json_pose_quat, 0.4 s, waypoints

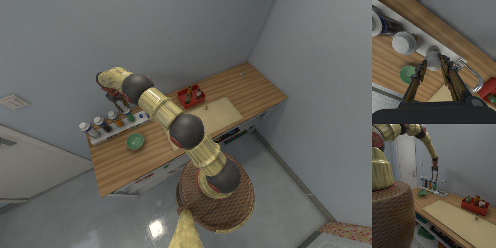R 765 280 220, 1 0 -100, 57 -82 1, 40. Base. Camera 39 164 1054, 41 -23 -88, -48 -88 1
{"arm": {"position": [0.765, 0.280, 0.220], "rotation": [0.003, 0.954, 0.301, 0.004], "gripper": 0.040}, "base": [0.000, 0.000, 0.000]}

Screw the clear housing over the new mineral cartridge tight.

{"arm": {"position": [0.764, 0.280, 0.220], "rotation": [0.003, 0.957, 0.289, 0.001], "gripper": 0.062}}
